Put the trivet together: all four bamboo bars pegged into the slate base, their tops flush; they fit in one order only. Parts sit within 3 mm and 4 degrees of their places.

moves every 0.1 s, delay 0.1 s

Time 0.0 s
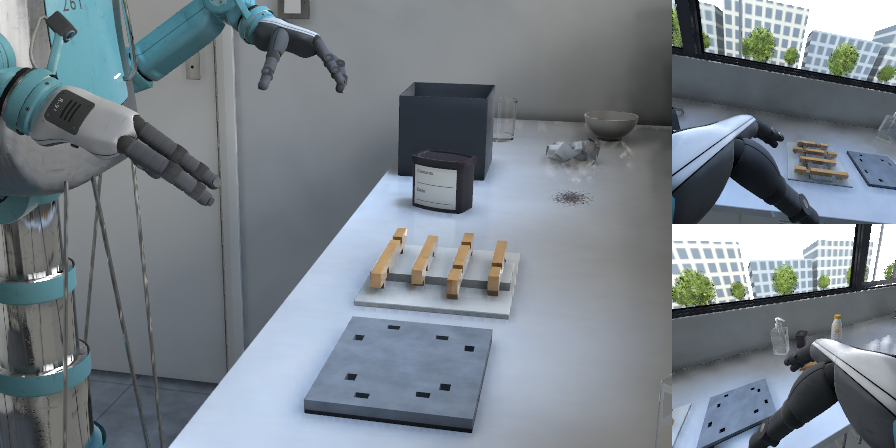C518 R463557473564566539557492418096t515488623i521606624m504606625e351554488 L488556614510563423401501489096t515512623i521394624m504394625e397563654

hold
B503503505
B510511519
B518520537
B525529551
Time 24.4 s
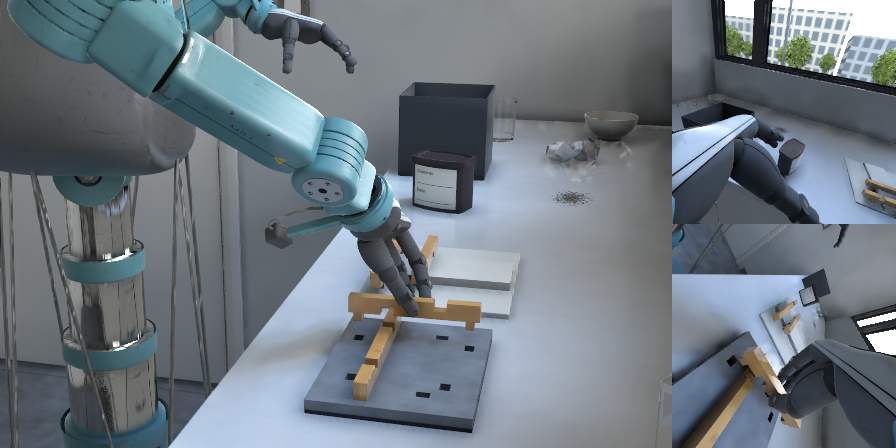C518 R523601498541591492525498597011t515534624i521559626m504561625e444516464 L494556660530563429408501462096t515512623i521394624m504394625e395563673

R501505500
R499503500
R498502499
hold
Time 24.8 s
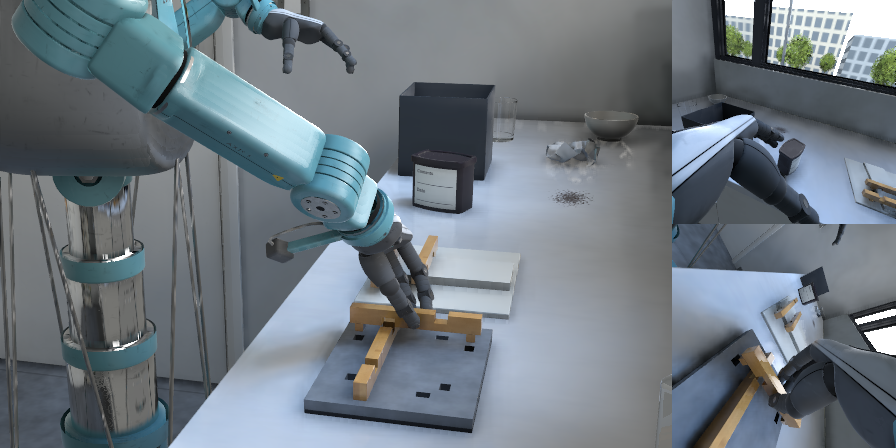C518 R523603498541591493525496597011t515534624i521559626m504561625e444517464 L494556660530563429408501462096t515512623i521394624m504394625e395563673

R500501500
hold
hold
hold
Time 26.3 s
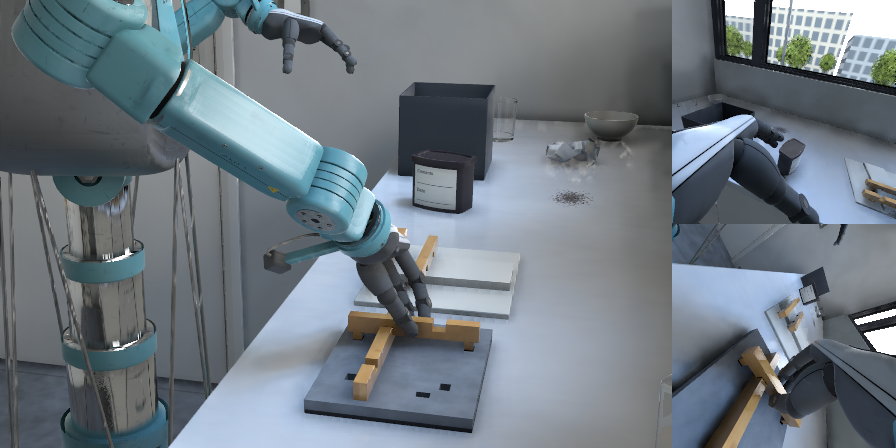C518 R522606499542591494525495597011t515534624i521559625m504561625e444519465 L494556660530563429408501462096t515512623i521394624m504394625e395563673

R502501499
R501501500
hold
hold
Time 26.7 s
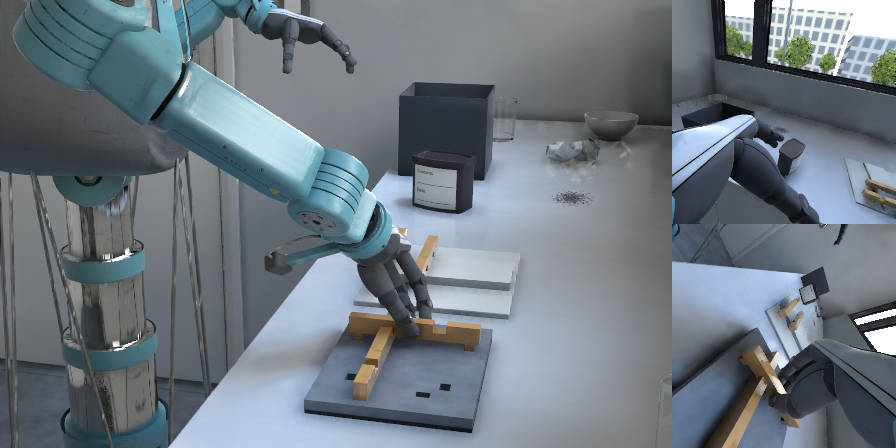C518 R523606498542591494525495597011t515534624i521559625m504561625e444519465 L494556660530563429408501462096t515512623i521394624m504394625e395563673

R500501501
hold
R500500500
hold
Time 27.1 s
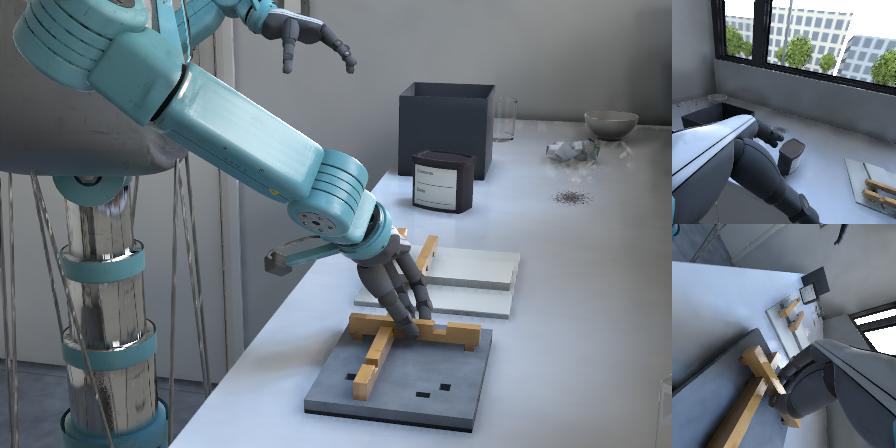C518 R523606498542591494525495597011t515534624i521559625m504561625e444520465 L494556660530563429408501462096t515512623i521394624m504394625e395563673

hold
hold
R500503500501500499500
R500505500503500499500
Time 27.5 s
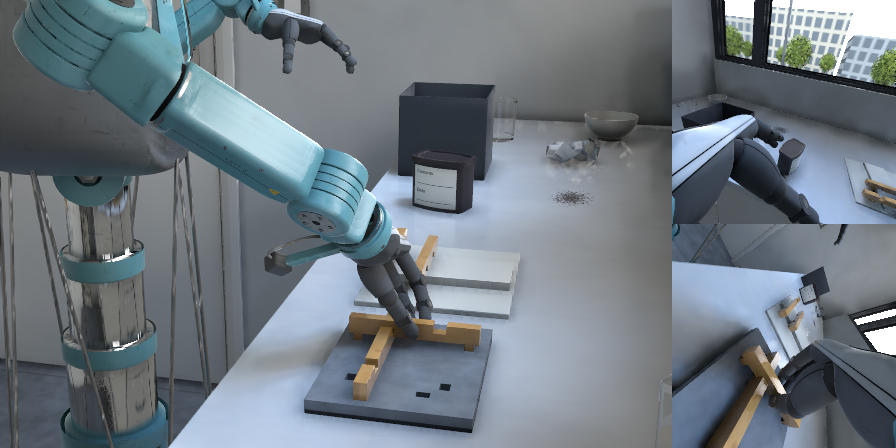C518 R523607498542591494525495597011t515534624i521559625m504561625e444520465 L494556660530563429408501462096t515512623i521394624m504394625e395563673

R500505500
R500504500
hold
hold
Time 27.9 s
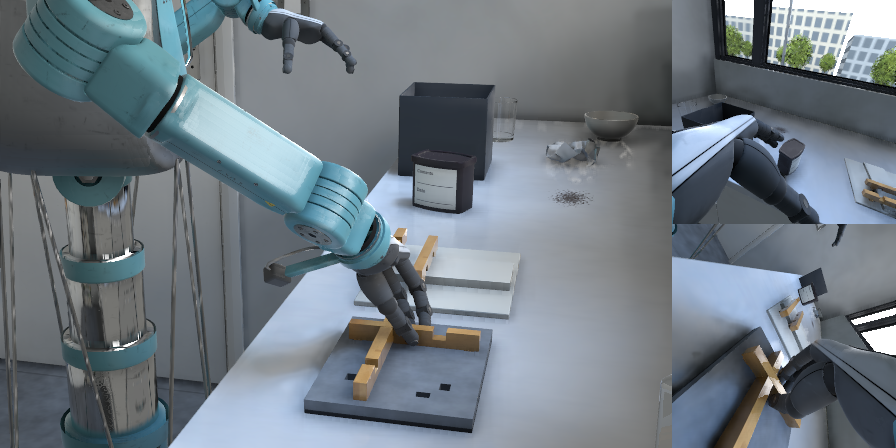C518 R523608498542591496525492596011t515534625i521559626m504561625e444522466 L494556660530563429408501462096t515512623i521394624m504394625e395563673

R500500500t501503500i500498500
R500499500t500501500i500499500
R500498500t500499500i500501500m500501500
R500497500m500502500
R500488500t500498500i500502500m500503500
R500479501t500497500i500503500m500503500
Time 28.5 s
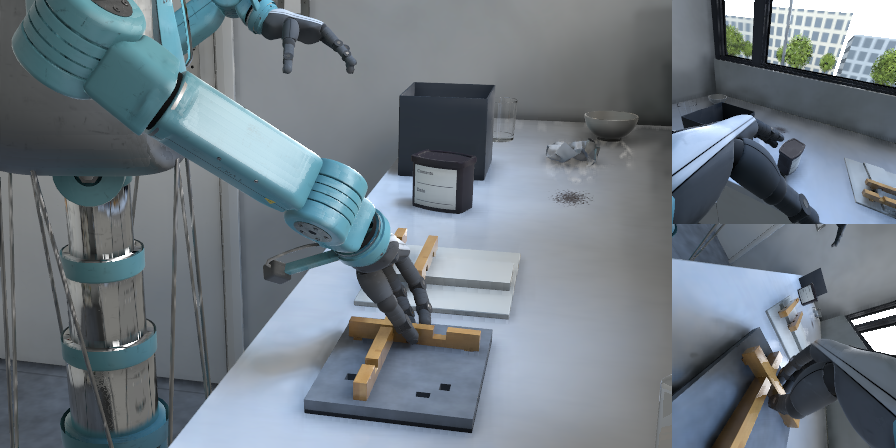C518 R522606498542591496525492596014t514532625i521560626m504562625e443520465 L494556660530563429408501462096t515512623i521394624m504394625e395563673

R500475503500496500500t500496500i500504500m500503500
R500476507500492500500i500504500
R500480514500487500500
R499485520499483500500
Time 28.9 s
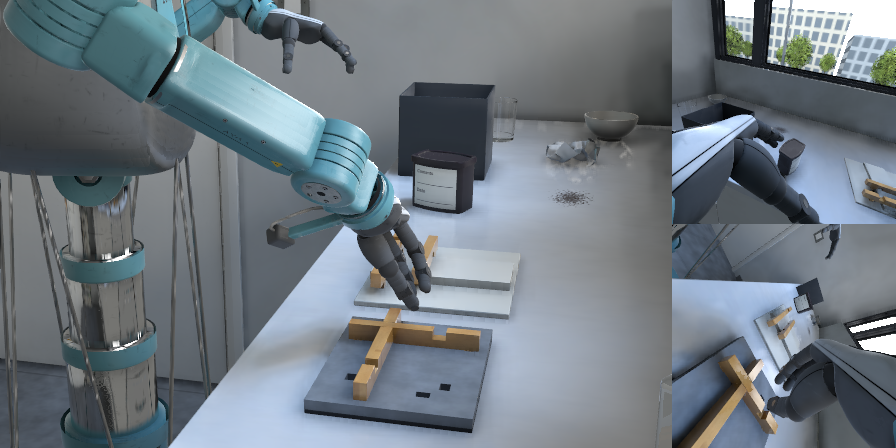C518 R522596502543590500514493599022t514528625i521565626m504565625e444514463 L494556660530563429408501462096t515512623i521394624m504394625e395563673

R499490525499481500500t501500500e512503504
R499495526499481501500
R499498526499481501500
R499499527499481500500
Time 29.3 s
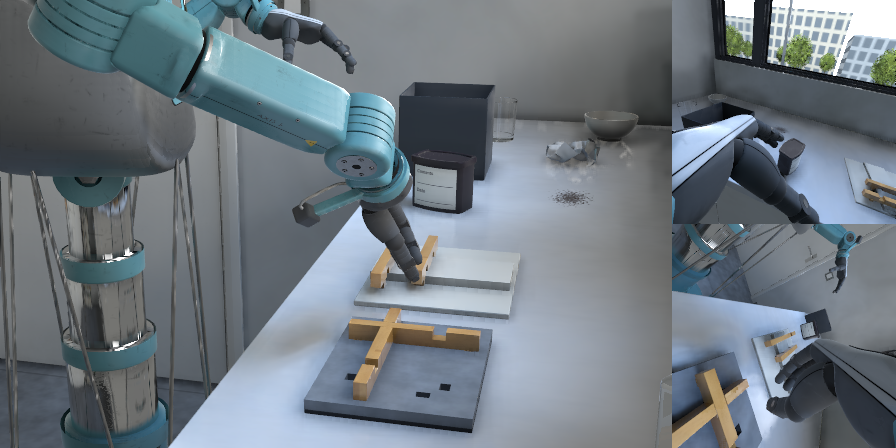C518 R522593513540591511486494599022t515528625i521565626m504565625e449517466 L494556660530563429408501462096t515512623i521394624m504394625e395563673

R499499528499481500500
R499500528499481500500
R499501527499481500500
R499500527500481500500
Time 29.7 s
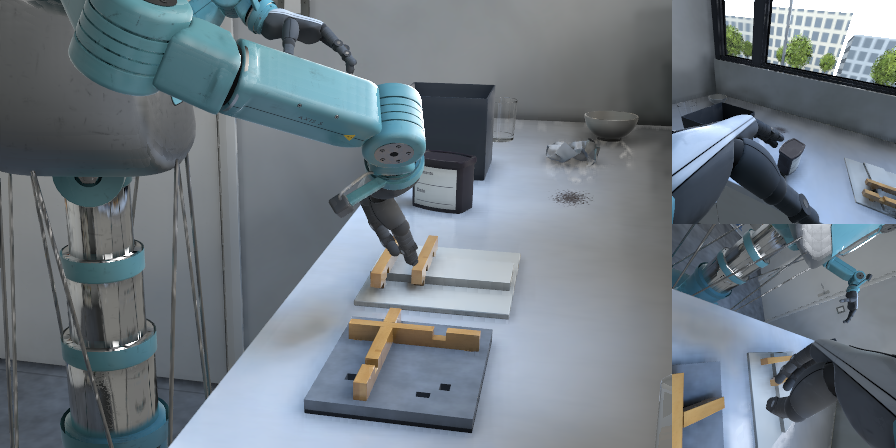C518 R521593525536591520458496591022t515528625i521565626m504565625e456523471 L494556660530563429408501462096t515512623i521394624m504394625e395563673

R499500528499481500500
R499500528499481500500
R500500528499481500500
R500500528499481500500e523505521
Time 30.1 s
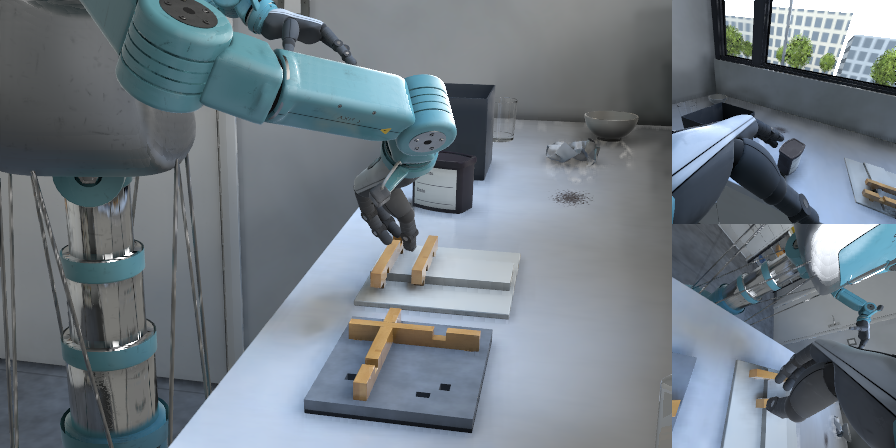C518 R521593538529591529434497575022t515528625i521565626m504565625e465528479 L494556660530563429408501462096t515512623i521394624m504394625e395563673

R499500528499481500500
R499500527499481500500
R499500528499481499500
R500500528499482499500
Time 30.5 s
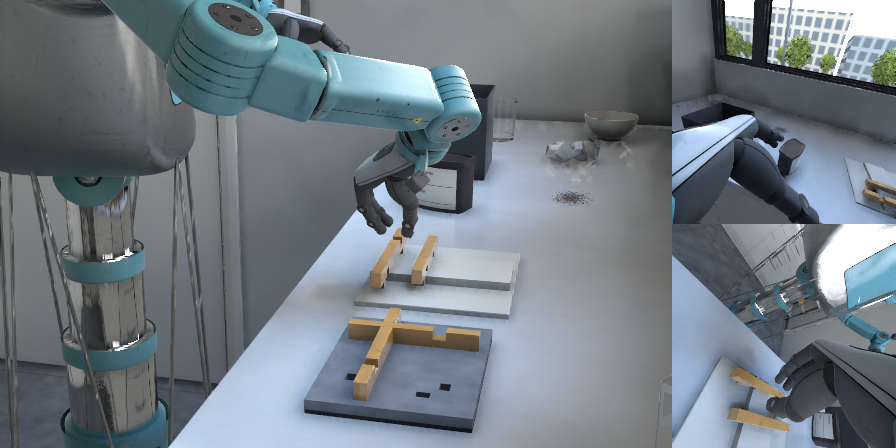C518 R520593550520591535415498553022t515528625i521565626m504565625e475530489 L494556660530563429408501462096t515512623i521394624m504394625e395563673

R500502527499482499500
R499504526499482500500
R499507521500485500500
R500509514500489499500
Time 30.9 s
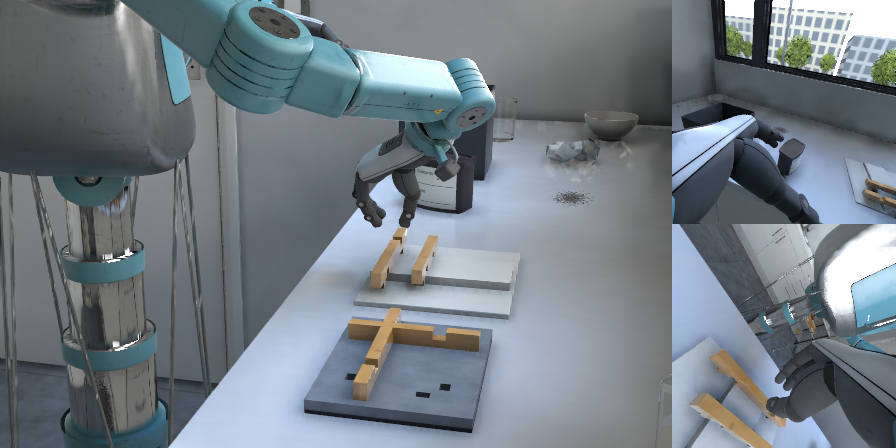C518 R520595561511592538405499530022t515528625i521565626m504565625e482532502 L494556660530563429408501462096t515512623i521394624m504394625e395563673

R500511507500493499500
R500511502
R500508500
R500504500
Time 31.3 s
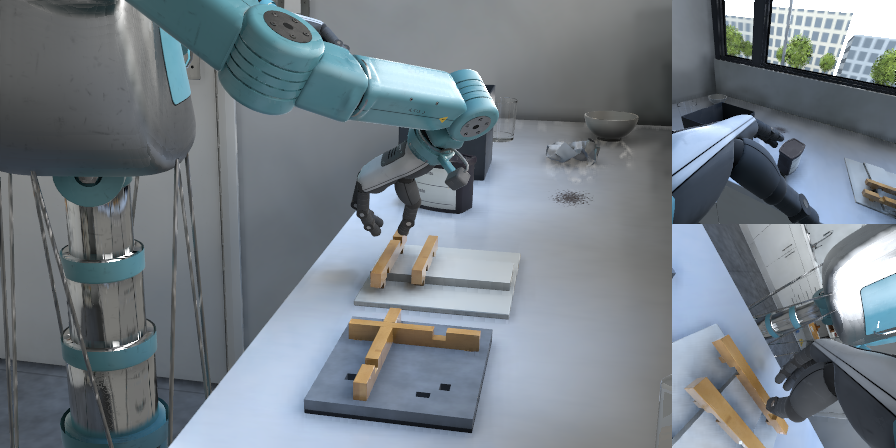C518 R520599563510592539403500524022t515528625i521565626m504565625e484533506 L494556660530563429408501462096t515512623i521394624m504394625e395563673

hold
hold
hold
R500509500
R500518501
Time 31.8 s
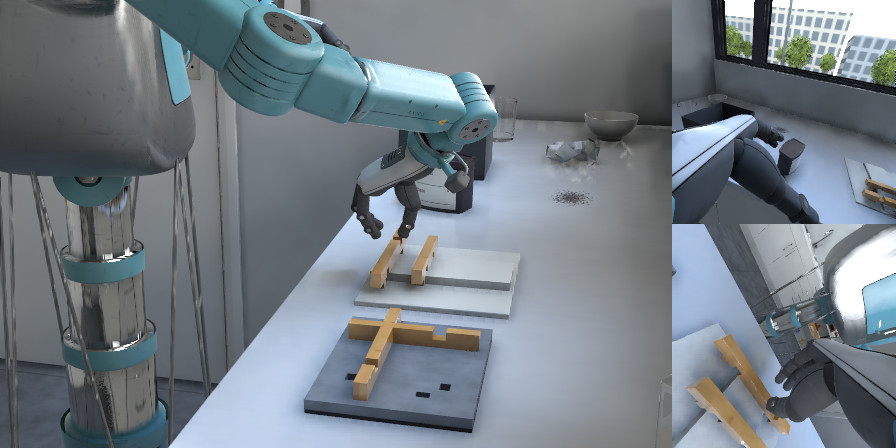C518 R520599563510592539403500524022t515528625i521565626m504565625e483534507 L494556660530563429408501462096t515512623i521394624m504394625e395563673

R500518501
R500514500
R500508500
R500504500
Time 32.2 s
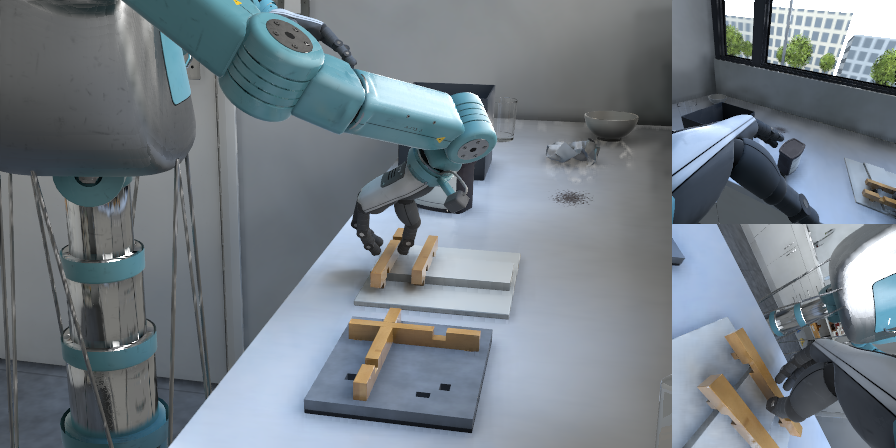C518 R520607563509592539403500524022t515528625i521565626m504565625e483536510 L494556660530563429408501462096t515512623i521394624m504394625e395563673

hold
hold
hold
Rt500506500i500494500m501495500
hold
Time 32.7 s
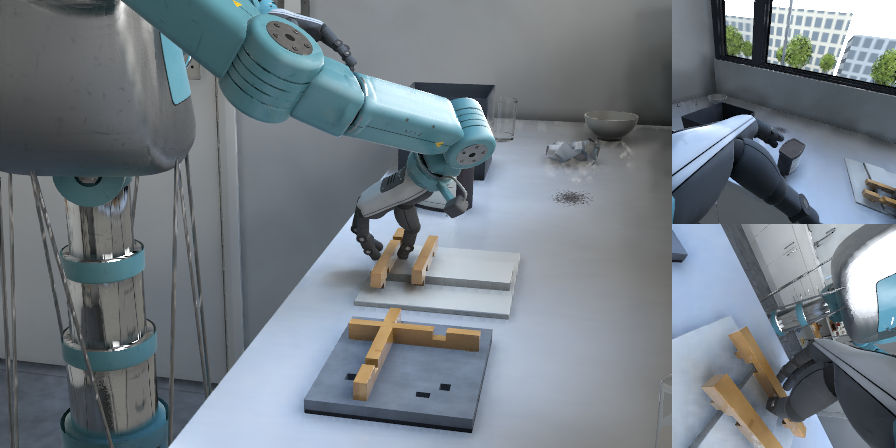C518 R520607563510592539403500524020t515529625i521564626m504565625e483536511 L494556660530563429408501462096t515512623i521394624m504394625e395563673

Rt500506500i500493500
Rt500506499i500493499m500495500
Rt500501499i500498499m500495500
Rm500498500
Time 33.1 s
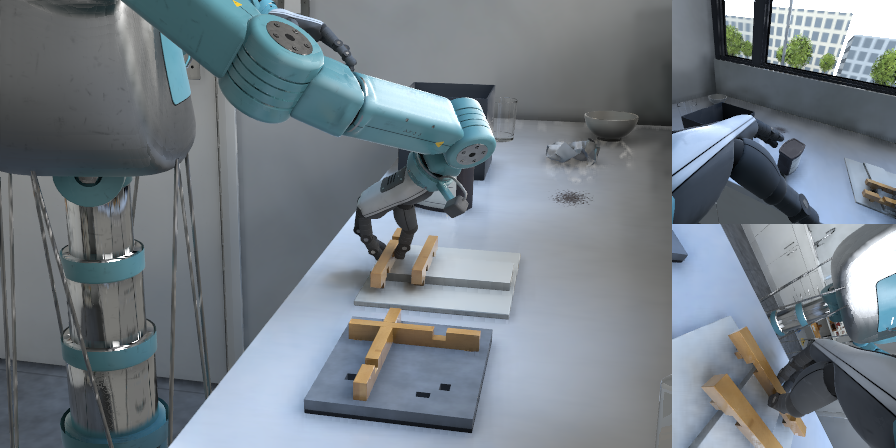C518 R520607563510592539403500524011t515533625i521559626m504559626e483536510 L494556660530563429408501462096t515512623i521394624m504394625e395563673

Rt500504499i500497499m500501499
hold
Rt500505499
Rm500499500
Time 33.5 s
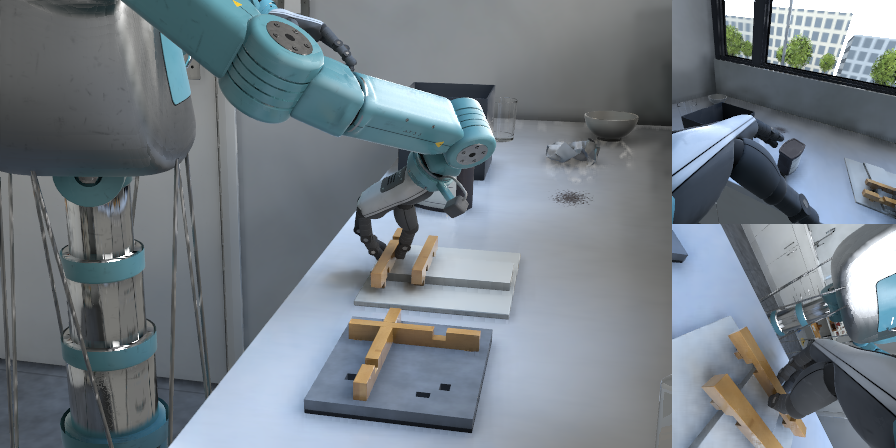C518 R520607563510592539403500524011t515533625i522559626m504560625e483536510 L494556660530563429408501462096t515512623i521394624m504394625e395563673

hold
hold
R500489500
R500479500
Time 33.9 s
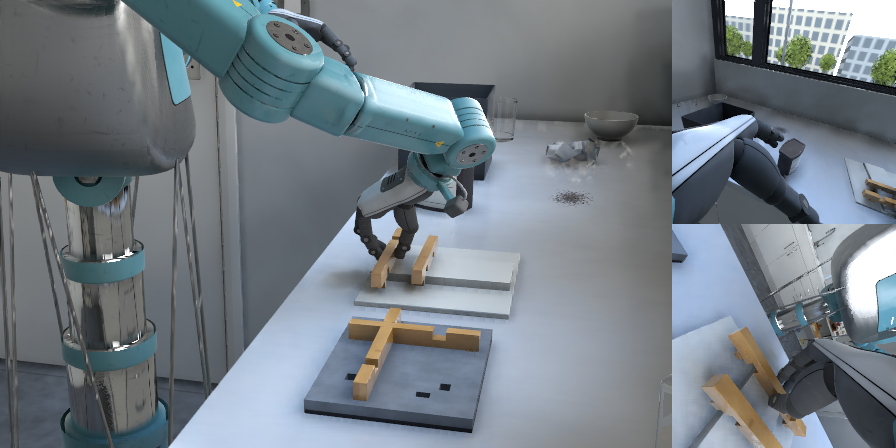C518 R520605563510592539403500524011t515533625i522559626m504560625e483536510 L494556660530563429408501462096t515512623i521394624m504394625e395563673

R500476498500504500500e501489483
R500478496500508500500e497491480
R500482493500513501500e491495477
R500486490500517501500e487497474
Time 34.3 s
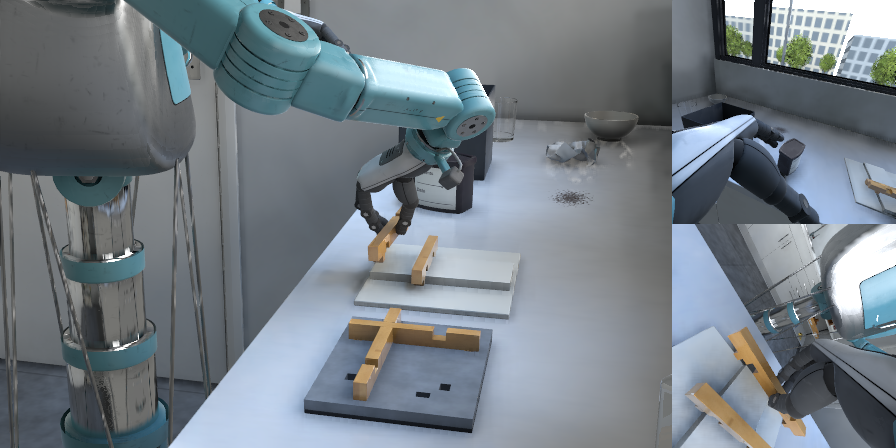C518 R520596561514592537406500535011t515533625i522559626m504560625e482532501 L494556660530563429408501462096t515512623i521394624m504394625e395563673

R500490487500519500500e485497473
R501492485501519500500e483496473
R501494484501519500500
R501496484500519500500
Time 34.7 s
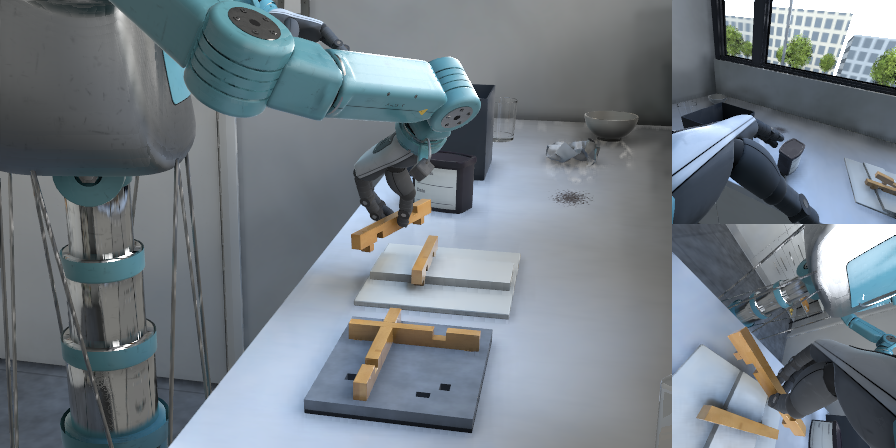C518 R521592555524592532420500560011t515533625i522559626m504560625e474531490 L494556660530563429408501462096t515512623i521394624m504394625e395563673

R501497484500519500500
R501499483501519501500
R501499483501519500500
R501500483500519500500
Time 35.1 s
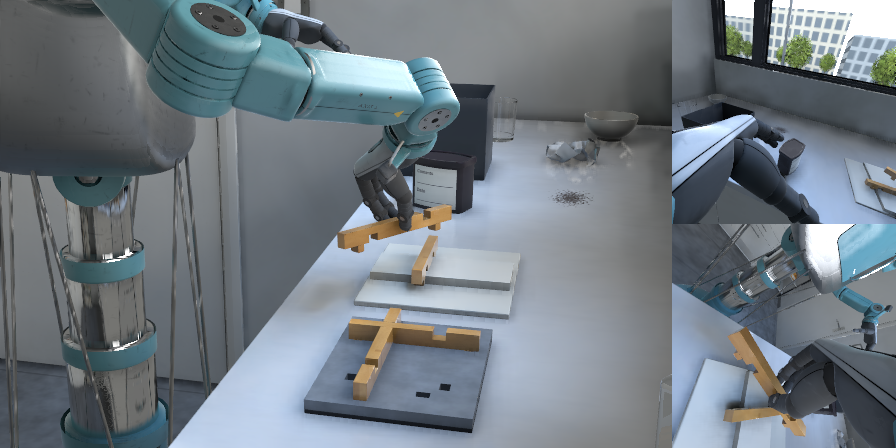C518 R521592548532592524441499581011t515533625i522559626m504560625e467529481 L494556660530563429408501462096t515512623i521394624m504394625e395563673

R501500484500519500500
R501500484501519500500
R501500483500519500500
R502500483500519500500
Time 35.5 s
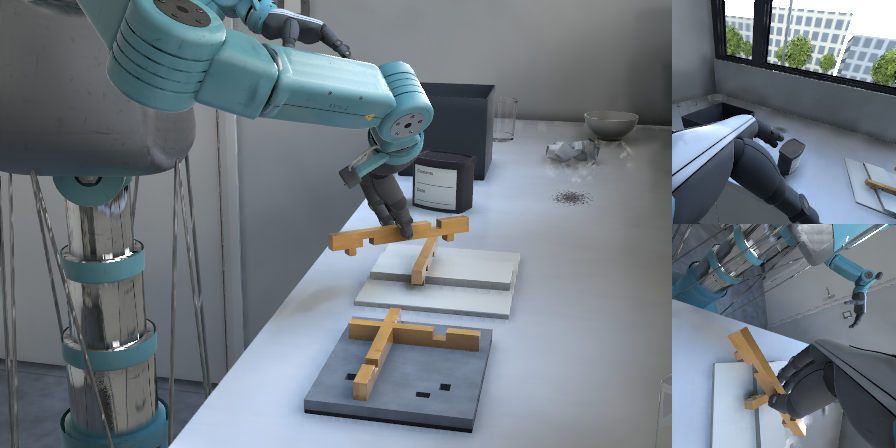C518 R522592540537592514466499594011t515533625i522559626m504560625e459526474 L494556660530563429408501462096t515512623i521394624m504394625e395563673

R502500484500518500500
R501500484501518500500
R501500484500519500500
R502500483500519500500
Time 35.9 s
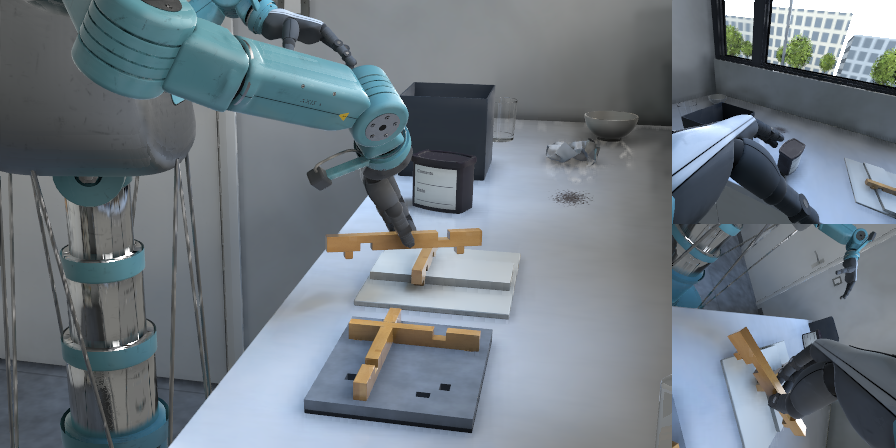C518 R523591533540592503494499600011t515533625i522559626m504560625e454521469 L494556660530563429408501462096t515512623i521394624m504394625e395563673

R502500484500519500500
R502500484500519500500
R502500484500519500500
R502500483500519499500
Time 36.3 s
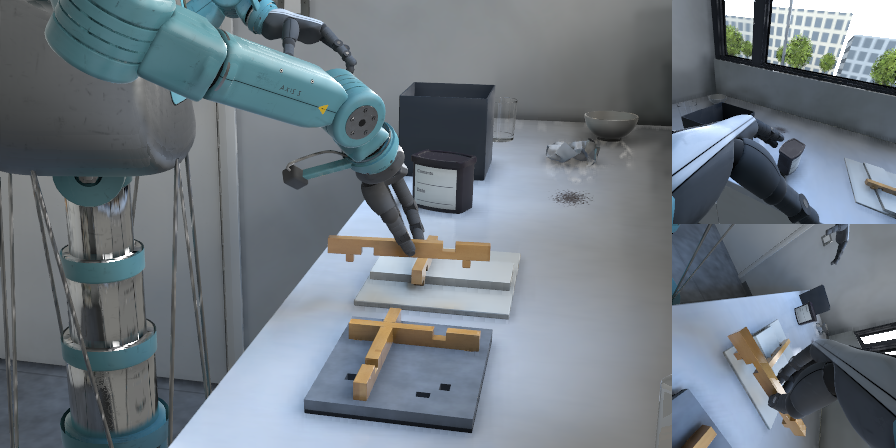C518 R524592525539592492522499598011t515533625i522559626m504560625e450518466 L494556660530563429408501462096t515512623i521394624m504394625e395563673

R502500483500519499500
R502499484501519500500
R503499484501520500500
R503500483500520500500
